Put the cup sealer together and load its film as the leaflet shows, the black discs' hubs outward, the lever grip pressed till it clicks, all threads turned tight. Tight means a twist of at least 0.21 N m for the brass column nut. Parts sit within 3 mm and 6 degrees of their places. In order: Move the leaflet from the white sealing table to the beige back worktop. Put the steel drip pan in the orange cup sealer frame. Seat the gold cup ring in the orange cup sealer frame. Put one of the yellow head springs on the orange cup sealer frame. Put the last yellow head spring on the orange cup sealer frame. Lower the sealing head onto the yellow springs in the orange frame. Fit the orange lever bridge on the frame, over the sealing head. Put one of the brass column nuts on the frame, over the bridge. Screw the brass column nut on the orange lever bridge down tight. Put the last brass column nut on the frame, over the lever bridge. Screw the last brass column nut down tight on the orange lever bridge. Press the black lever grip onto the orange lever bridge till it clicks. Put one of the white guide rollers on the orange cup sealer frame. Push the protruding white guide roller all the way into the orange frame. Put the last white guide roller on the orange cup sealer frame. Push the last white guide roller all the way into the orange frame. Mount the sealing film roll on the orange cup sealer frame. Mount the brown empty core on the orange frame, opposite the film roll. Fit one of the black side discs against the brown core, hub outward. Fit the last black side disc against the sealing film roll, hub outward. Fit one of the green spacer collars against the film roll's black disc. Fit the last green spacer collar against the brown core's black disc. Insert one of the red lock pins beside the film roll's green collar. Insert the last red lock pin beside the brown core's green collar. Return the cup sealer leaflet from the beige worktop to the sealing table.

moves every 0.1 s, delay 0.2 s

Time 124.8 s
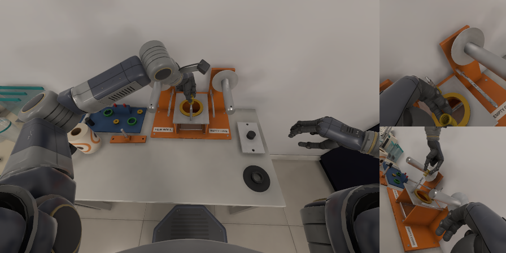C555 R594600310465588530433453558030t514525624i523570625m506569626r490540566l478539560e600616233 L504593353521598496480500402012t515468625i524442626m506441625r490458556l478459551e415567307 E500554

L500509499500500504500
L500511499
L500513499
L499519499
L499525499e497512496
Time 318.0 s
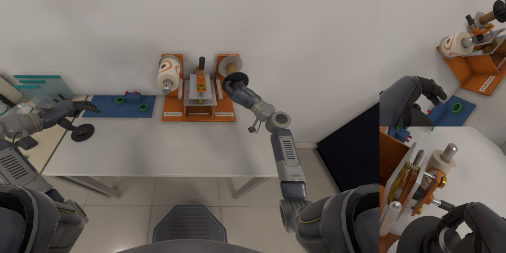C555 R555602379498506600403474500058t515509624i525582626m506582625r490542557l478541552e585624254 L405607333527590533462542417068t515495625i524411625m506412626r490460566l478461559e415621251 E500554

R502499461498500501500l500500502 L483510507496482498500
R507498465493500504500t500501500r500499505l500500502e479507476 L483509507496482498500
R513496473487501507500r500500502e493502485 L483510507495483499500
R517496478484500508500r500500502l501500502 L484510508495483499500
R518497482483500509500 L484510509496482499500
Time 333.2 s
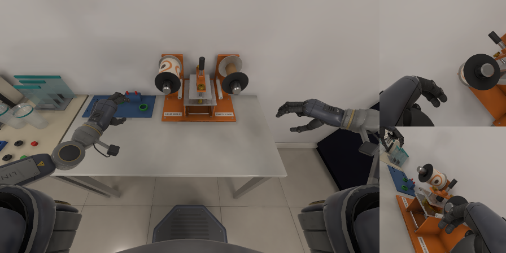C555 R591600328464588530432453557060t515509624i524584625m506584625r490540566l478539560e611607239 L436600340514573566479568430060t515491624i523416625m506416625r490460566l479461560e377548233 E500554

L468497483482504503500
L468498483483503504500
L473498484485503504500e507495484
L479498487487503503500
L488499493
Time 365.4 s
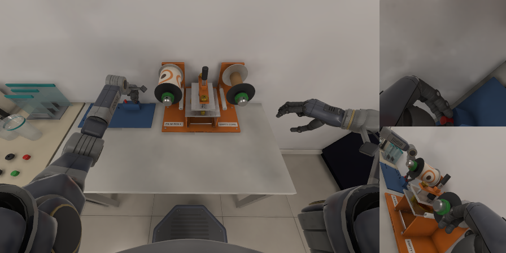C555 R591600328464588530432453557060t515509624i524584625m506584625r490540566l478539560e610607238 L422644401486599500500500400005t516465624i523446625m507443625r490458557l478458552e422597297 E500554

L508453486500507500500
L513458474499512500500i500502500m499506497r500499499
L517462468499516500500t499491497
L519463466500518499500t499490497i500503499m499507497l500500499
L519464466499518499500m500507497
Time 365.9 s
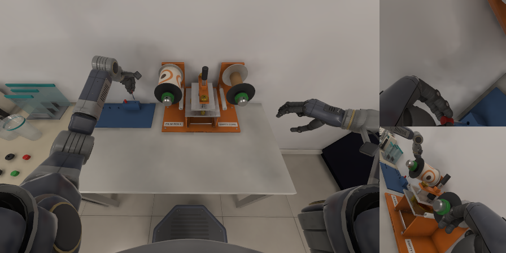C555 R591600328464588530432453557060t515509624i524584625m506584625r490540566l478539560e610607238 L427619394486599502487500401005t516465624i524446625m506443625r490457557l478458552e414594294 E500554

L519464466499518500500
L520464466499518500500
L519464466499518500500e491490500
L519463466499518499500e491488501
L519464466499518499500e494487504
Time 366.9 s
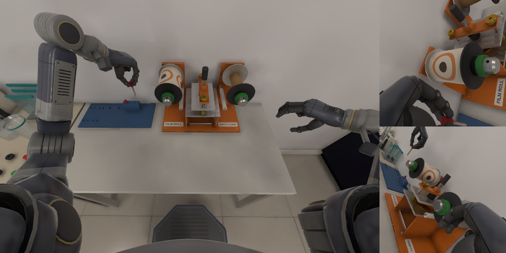C555 R591600328464588530432453557060t515509624i524584625m506584625r490540566l478539560e611607239 L450580358490599510428500431005t516465624i524447625m506443625r490457556l478458551e408585296 E500554

L546489495499518500500e514482518
L549495499499518499500t499491497i499500500e523488520
L547500502500516499500t499493498m499506497e524494517
L531509501500510499500
L513516499500505499500t499492497i500502499m500507496
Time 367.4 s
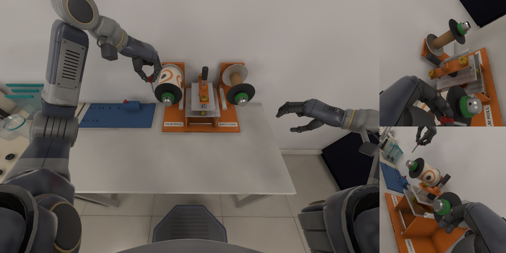C555 R591600328464588530432453557060t515509624i524584625m506584625r490540566l478539560e610607239 L474573355494599512409499460005t516465624i524446625m506443625r490457556l478458551e416577305 E500554

L502512499t499491497
L498504499m500507497
hold
hold
L499504499
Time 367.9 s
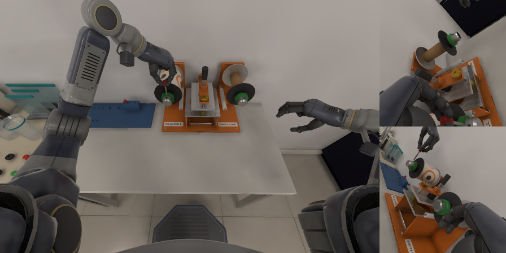C555 R591600328464588530432453557060t515509624i524584625m506584625r490540566l478539560e611607239 L480578355496599513406500466005t516465624i524447625m506443625r490457556l478458551e418580305 E500554

L498509498499500500500
L498510498
L499510499
L500513499
L500515499
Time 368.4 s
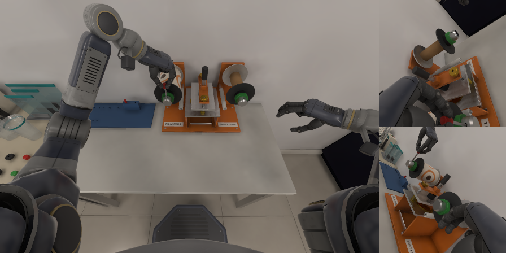C555 R591600328464588530432453557060t515509624i524584625m506584625r490540566l478539560e610607239 L480582355496599512406500466005t516465624i524447625m506443625r490457556l478458551e418583303 E500554

L499516499
L499516499
L499515498
L499512498
L499506499
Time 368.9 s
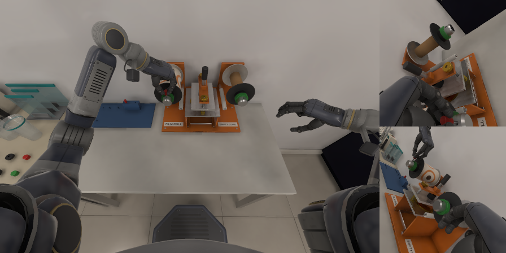C555 R591600328464588530432453557060t515509624i524584625m506584625r490540566l478539560e610607239 L480591355496599512406500466005t516465624i524447625m506443625r490457556l478458551e417589300 E500554

hold
hold
Lt499495499i500501500m500504498
L499499499t500499500i500501500m500501500
L499498499t500501500i500498500m500498500
L499497499t500502500i500497500m500497500
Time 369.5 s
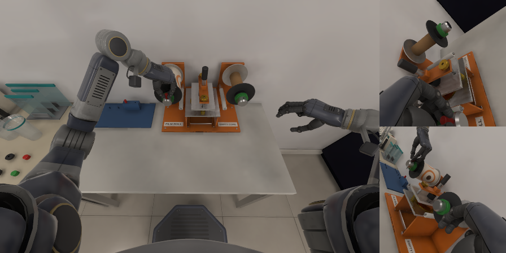C555 R591600328464588530432453557060t515509624i524584625m506584625r490540566l478539560e610607239 L480593355495599512406500466005t516465624i524447625m506443625r490457556l478458551e417590299 E500554

L499495499t500504500i500495500m500496500
L499492499t500508500i500489500m500492500r500501502l500501501
L499485499t500509500i500487500m500490500r500502504l501503503
L495479498500499500500r500501503l500501504
L478481498500494500500r500501507l501501503e489489499
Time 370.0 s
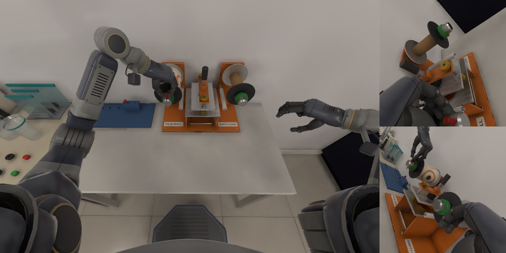C555 R591600328464588530432453557060t515509624i524584625m506584625r490540566l478539560e610607239 L480590355496599512406500466020t515472625i524438625m506435625r490458557l478459552e418588301 E500554

L460486498500490500500i500498501l500499504e479494490
L451490497500488500500
L448493498500487500500r500500502
L449497502500487500500l500500501
L451503507500486500500
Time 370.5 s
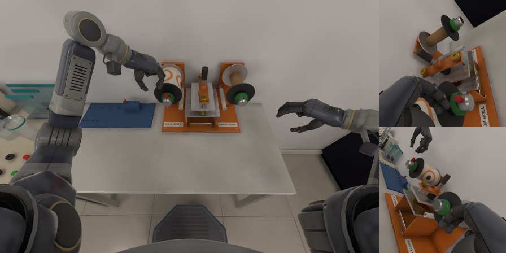C555 R591600328464588530432453557060t515509624i524584625m506584625r490540566l478539560e610607239 L463582355494599511412500452032t515477625i524430626m506430625r490459565l478460557e408586296 E500554

L455511515500485500500
L460518522500485501500l501501501e491504489
L466524527500486501500
L471528530501487501500
L475530532501487501500l500501501
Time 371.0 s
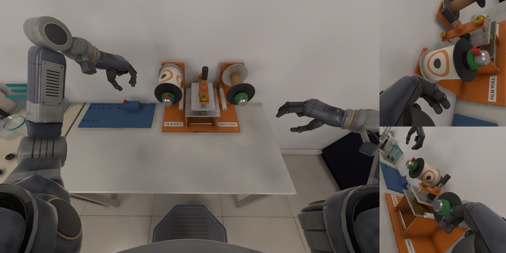C555 R591600328464588530432453557060t515509624i524584625m506584625r490540566l478539560e611607239 L438588363491599509429500430032t515477625i524430626m506430625r490460566l478460559e402588289 E500554

L477530532501487501500
L477530532501487500500
L476530532501488500500
L476530533501488501500
L477530533501487501500
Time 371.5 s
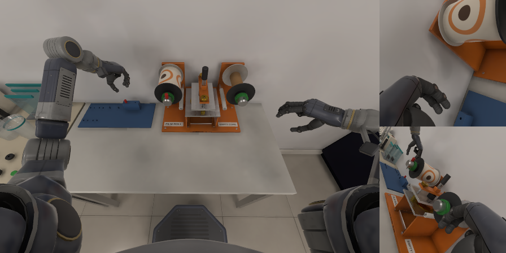C555 R591600328464588530432453557060t515509624i524584625m506584625r490540566l478539560e611607239 L423604380489599506448499414032t515477625i524430626m506430625r490460566l478461560e406591290 E500554

L477530533501487501500
L478530531502488500500
L483534525502490500500
L488537518501493501500
L494532510501496501500
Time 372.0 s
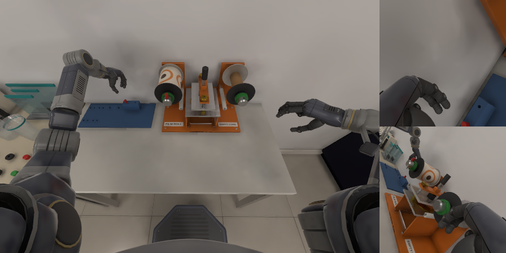C555 R591600328464588530432453557060t515509624i524584625m506584625r490540566l478539560e611607238 L410622398488599503469499405032t515477625i524430626m506430625r490460566l478461560e412588297 E500554

L499524503e505502502
L500513500
L500503499
hold
hold
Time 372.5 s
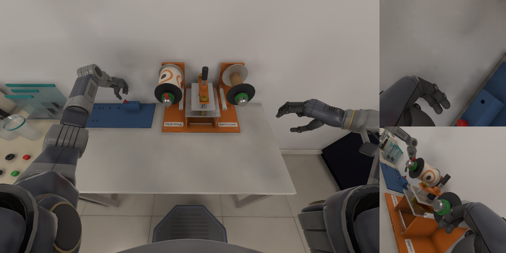C555 R591600328464588530432453557060t515509624i524584625m506584625r490540566l478539560e610607238 L407636402487599503474500403032t515477625i524430626m506430625r490460566l478461560e414588299 E500554

hold
hold
hold
L501499499
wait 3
L500507498t500494500i500507500m500505500
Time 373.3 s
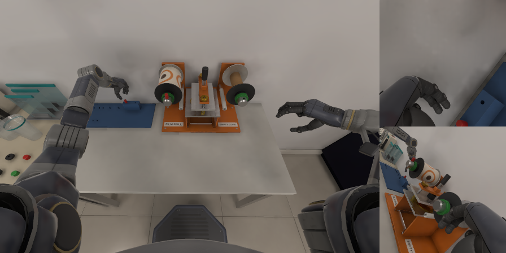C555 R591600328464588530432453557060t515509624i524584625m506584625r490540566l478539560e610607238 L408636402487599503474500403032t515477625i524430626m506430625r490460566l478461560e415588299 E500554

L500515498
L500519497t500495500i500508499m500505500
L500517497t500495500i500507499m500505500
L500513498i500506500m500505500
L500508498t499495500i500505500m500505500
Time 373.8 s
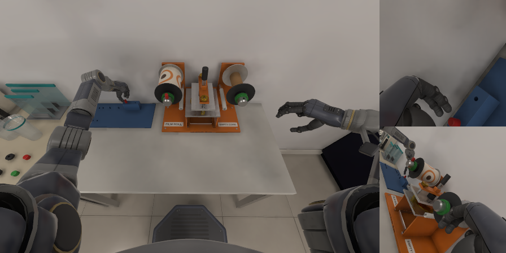C555 R591600328464588530432453557060t515509624i524584625m506584625r490540566l478539560e610607238 L408643401487599503474500403017t516470625i524439625m506436625r490460566l478461560e416591298 E500554

L500503498t499495500i499505500m500505500
Lt500495500i499506500m500505500
Lt500499500i500506500m500506500
Lt501495498i500502499m500502499
Lt501490497i499502498m500503498r500500498l501499498
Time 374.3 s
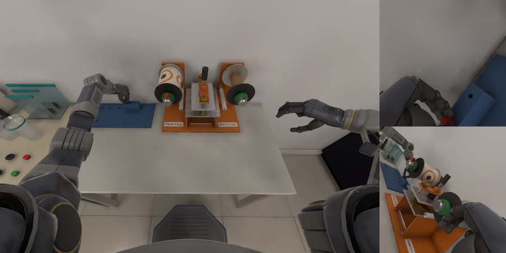C555 R591600328464588530432453557060t515509624i524584625m506584625r490540566l478539560e610607238 L408645401487599504474500403007t515466625i524446626m507442626r490460566l478461560e417592298 E500554

Lt501485495i498503498m499504497r500500497l501499497
Lt501487496i498504498r500500497
Li499506498m499507497r500500497l501500497
L500497499m500507497r500500497
L500487499r500500497l500500498
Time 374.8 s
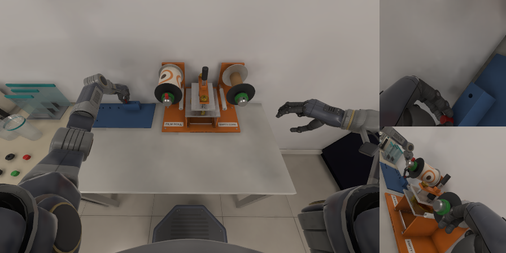C555 R591600328464588530432453557060t515509624i524584625m506584625r490540566l478539560e610607238 L408646401487599503474500403005t515464624i524445626m506442626r490460563l479460556e417592298 E500554

L500474499r500500497l500500498
L501460499
L504451497500501500500r500499497l500499498
L516452493500505500500
L530458489500508500500e494494500
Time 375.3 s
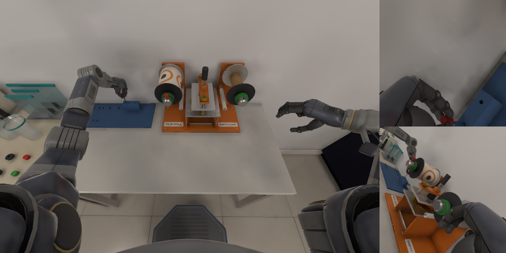C555 R591600328464588530432453557060t515509624i524584625m506584625r490540566l478539560e610607238 L409629401486599504474500404004t515464624i524447625m506442626r490459558l479460553e413588298 E500554

L537462488500510500500r500499499l500499499e496494501
L538463487499510500500
L539463487499511499500
L540464487500511499500t500489497r499499499
L539464487500510500500
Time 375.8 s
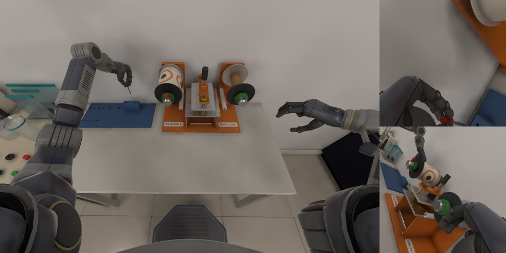C555 R591600328464588530432453557060t515509624i524584625m506584625r490540566l478539560e610607238 L428608395487599506457500410004t515464624i524447625m506442626r490458557l478459551e412586298 E500554

L539463486499510500500
L538463486499511499500
L538463487500511499500e508482512
L538463487500510500500e509478513
L538464487500510500500
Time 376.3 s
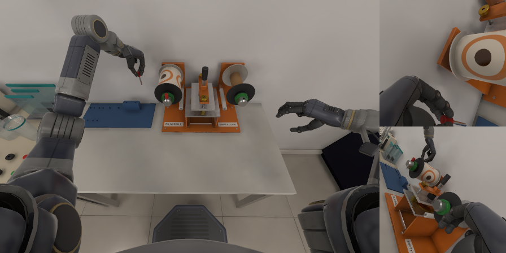C555 R591600328464588530432453557060t515509624i524584625m506584625r490540566l478539560e610607238 L447590389489599508441500419004t515464624i524447625m506442626r489457556l478459551e414580303 E500554

L538464487500510500500
L538464486499511500500
L540466486499511499500
L542470485500511499500
L544476484500511500500
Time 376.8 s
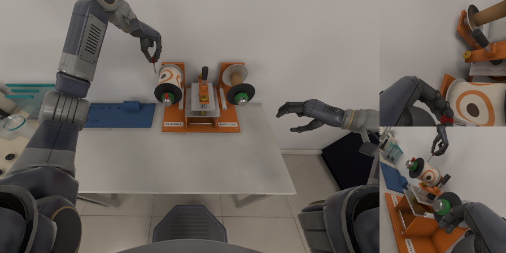C555 R591600328464588530432453557060t515509624i524584625m506584625r490540566l478539560e610607238 L471568382491599510425500434004t515464624i524447625m506442626r489457556l478459551e424566311 E500554

L547482484500511500500
L549490484500511499500e524489507
L550498483500511499500
L549503483500511500500
L550508482500511500500
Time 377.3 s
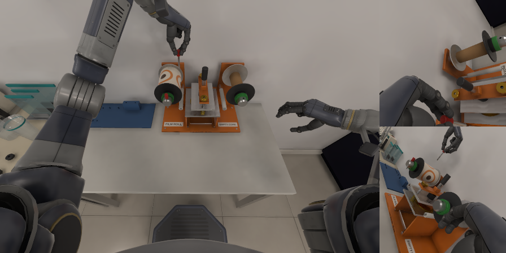C555 R591600328464588530432453557060t515509624i524584625m506584625r490540566l478539560e610607238 L498561374493599512413500451004t515464624i524447625m506442626r489457556l478459551e437560316 E500554

L550509483500510499500
L549509483500510499500
L549509483501510500500
L549510483501510500500
L549510483500510499500e530497497
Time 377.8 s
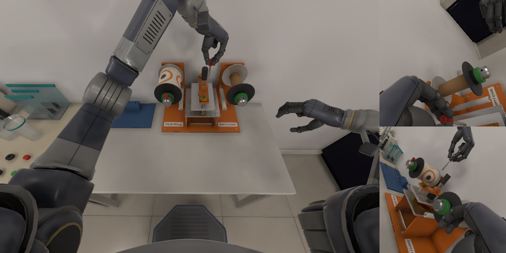C555 R591600328464588530432453557060t515509624i524584625m506584625r490540566l478539560e610607238 L527566365495599513405499470004t515464624i524447625m506442626r489457556l478459551e454561317 E500554

L548510483500511499500
L547511483500510499500
L544513484500509499500
L529518489501506500500
L512520494501503500500
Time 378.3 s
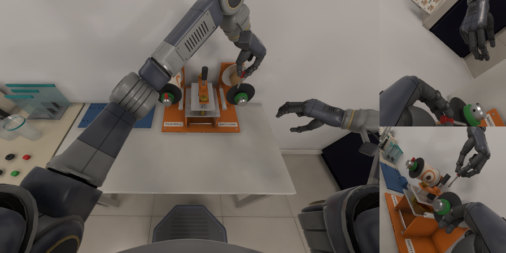C555 R591600328464588530432453557060t515509624i524584625m506584625r490540566l478539560e610607238 L554572357498599513401500489004t515464624i524447625m506442626r489457556l478459551e472559314 E500554

L501513498
L498504499
hold
hold
hold
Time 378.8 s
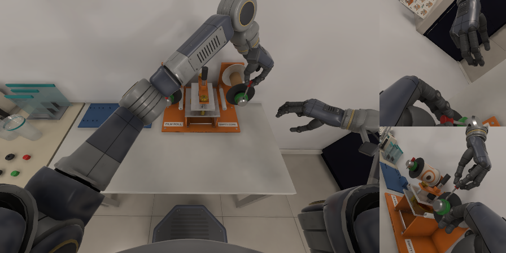C555 R591600328464588530432453557060t515509624i524584625m506584625r490540566l478539560e610607238 L557578356499599514400500491004t515464624i524447625m506442626r489457556l478459551e474562313 E500554

hold
L498499499
L497499499
hold
hold
hold
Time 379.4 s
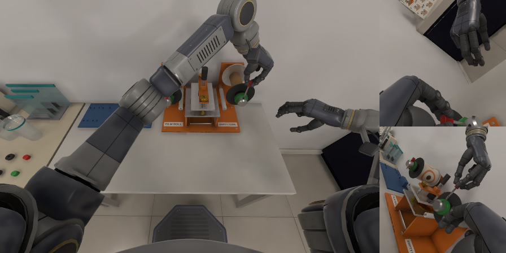C555 R591600328464588530432453557060t515509624i524584625m506584625r490540566l478539560e610607239 L557578356499599514400500491004t515464624i524447625m506442626r489457556l478459551e473563313 E500554

L498504497500500499500
L497508497500500498500
L497510498
L498510498
L498513498
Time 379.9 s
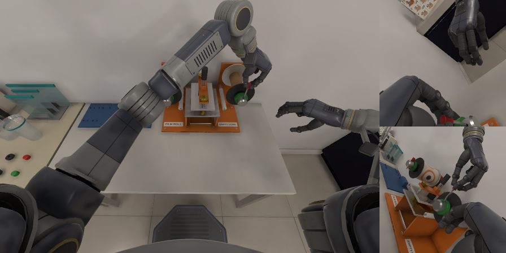C555 R591600328464588530432453557060t515509624i524584625m506584625r490540566l478539560e610607239 L557581355500599514400502491004t515464624i524447625m506442626r489457556l478459551e472566313 E500554

L499515499
L499517499
L499516499
L498514499e496506500
L498511499
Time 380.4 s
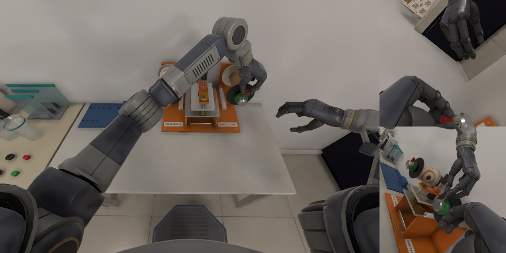C555 R591600328464588530432453557060t515509624i524584625m506584625r490540566l478539560e610607239 L557590355500599514400501491004t515464624i524447625m506442626r489457556l478459551e470572313 E500554

L498506499
hold
hold
Lt500492497i499503498m500506497
Lt500497499i500501499m500502499
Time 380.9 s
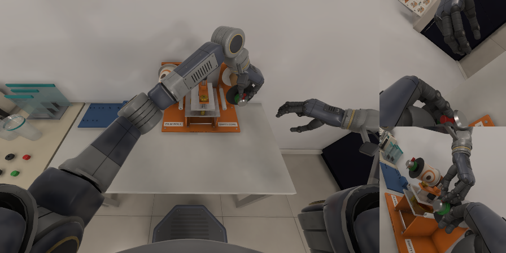C555 R591600328464588530432453557060t515509624i524584625m506584625r490540566l478539560e610607239 L556593355500599514400502491004t515464624i524447625m506442626r489457556l478459551e469573313 E500554

L499498499t500501500i500499500m500499500
L499497499t500502500i500498500m500498500
L499494498t500503500i500497500m500497500
L499491498t500504500i500495500m500496500
L499482498t500511500i500486501m500489500r500500503l500501502
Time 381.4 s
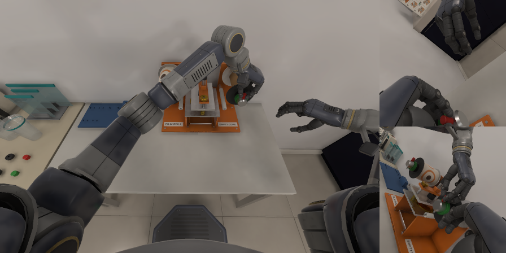C555 R591600328464588530432453557060t515509624i524584625m506584625r490540566l478539560e610607239 L556592355500599514400502491009t515467625i524445625m506439626r489457556l478459551e469572313 E500554

L498472499500498500500i500486501r500501504l501502505
L495461497501494498500i499490500r500502507l500501504
L487457494501491497500l500500502
L470474489501489496500r500499503l500500502
L455496483501489496500r500500502e457522504
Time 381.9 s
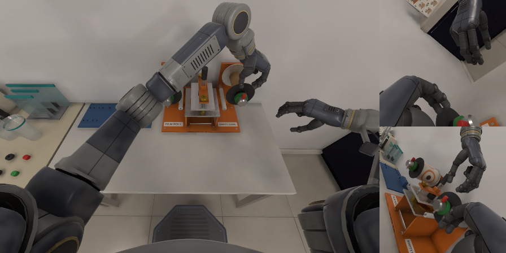C555 R591600328464588530432453557060t515509624i524584625m506584625r490540566l478539560e610607239 L554576354502599515401504483033t515477625i524429625m506429626r490460563l478460556e468565314 E500554

L448507481501489497500r500500502l501500502e452528500
L448510480500489497500l501500502e455528495
L449511480500490497500
L449511479500490497500r500501501
L448510480500490497500l500501501
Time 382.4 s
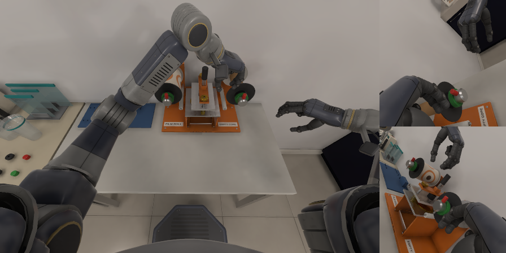C555 R591600328464588530432453557060t515509624i524584625m506584625r490540566l478539560e610607239 L529577344506598518408512464034t514478625i523429625m506429626r490459565l479460559e444580313 E500554

L448510480500490497500
L448511480500490497500
L448511480500490497500
L448510480501489497500e469525468
L448510480501489498500e471525464
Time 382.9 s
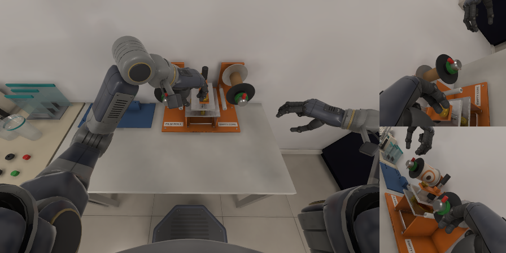C555 R591600328464588530432453557060t515509624i524584625m506584625r490540566l478539560e610607239 L501583334509597521418519446034t514478625i523429625m506429626r490460566l478461560e425596300 E500554

L448511480500490498500e477526459
L449511480500490497500e482527455
L449511480500490497500
L448510480500490497500
L448510481500490497500
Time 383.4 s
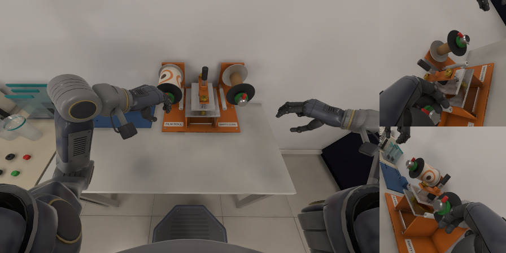C555 R591600328464588530432453557060t515509624i524584625m506584625r490540566l478539560e610607239 L473588324510596524432525431034t514478625i523429625m506429626r490460566l478461560e414611276 E500554

L449511480500490497500
L449511480500490497500
L449510481501490497500
L449510481501490497500
L449511480500490497500
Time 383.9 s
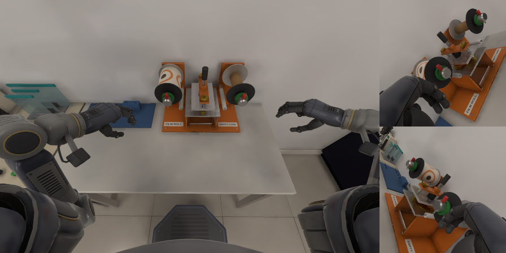C555 R591600328464588530432453557060t515509624i524584625m506584625r490540566l478539560e610607239 L445594313512595528448530420034t514478625i523429625m506429626r490460566l478461560e421624252 E500554

L449511480500490497500
L451510481500490497500
L460508485500492498500
L471506489500494499500
L485503494
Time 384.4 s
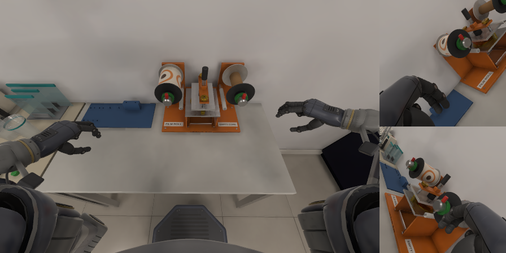C555 R591600328464588530432453557060t515509624i524584625m506584625r490540566l478539560e611607239 L420599304512594532466534412034t514478625i523429625m506429626r490460566l478461560e428627243 E500554

hold
L499500499500500500500
hold
L500499499
R499495499e500496500 L500496499e498496497
R500489499e500489500 L500489499e499489497
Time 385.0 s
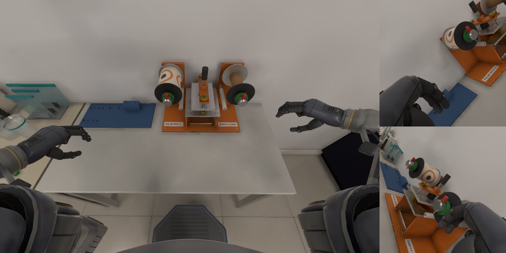C555 R591600328464588530432453557060t515509624i524584625m506584625r490540566l478539560e611607239 L416600302511594532468534411034t514478625i523429625m506429626r490460566l478461560e428627243 E500554

R500482499e500482500 L499482499e500482499
R500477499e501478501 L499477499e498478500
R499472499e503476502 L500473499e493477501
R499475499e502478501 L500475499e495478501
R500479499e500480500 L499479499e500480500
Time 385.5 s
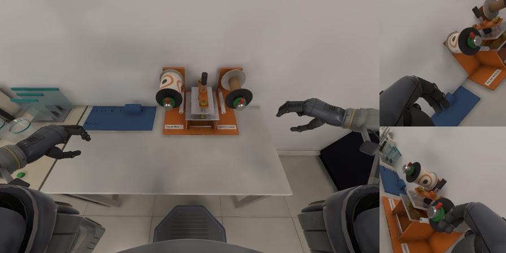C555 R591598328464588530432453557060t515509624i524584625m506584625r490540566l478539560e611606240 L416598302511594532468534411034t514478625i523429625m506429626r490460566l478461560e425626242 E500554

R500479499e500480500 L499480499e501480500
R500479499e500480500 L500480499e501480500
R499480499e500480500 L500480499e501480500
R499481499e499480500 L500481499e502480499
R500479499e500480500 L500479499e501480500
